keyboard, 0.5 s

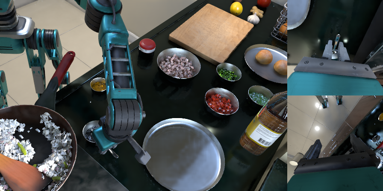R -433 373 577, 0 100 0, 100 0 9, 94. L -24 638 349, -17 97 19, -80 -2 -60, 22. Camera 687, 9 76 64, 99 -11 0

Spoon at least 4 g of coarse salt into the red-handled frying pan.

L> x16
